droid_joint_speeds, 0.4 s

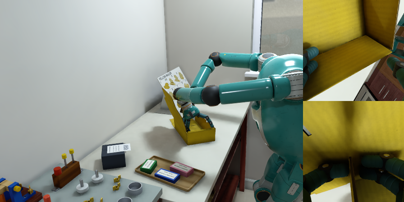R joints 96 54 -107 98 72 -44 -16, 535 -171 0, 30 9 -95, -3 100 9, 13, tips 0 -14 124, 12 18 125, -12 15 131. L joints 95 22 -83 64 112 -96 66, 415 1 70, -49 7 -87, -87 -11 48, 107, tips 0 62 146, 12 -61 147, -12 -65 146. Torso joints 467. Base. Camera 394 1382 693, 20 -93 -30, -98 -18 -7

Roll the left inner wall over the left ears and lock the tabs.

[0.00, 0.00, 0.00, 0.00, 0.00, 0.00, -0.01, 0.86, 0.000, 0.000, 0.000, 0.000, 0.000, 0.000, 0.000, 0.000, 0.000, 0.02, 0.04, -0.05, 0.21, -0.18, 0.18, 0.16, 0.27, 0.000, 0.000, 0.000, 0.000, 0.000, 0.000, 0.000, 0.006, 0.000, 0.000, 0.000, 0.000, 0.000]
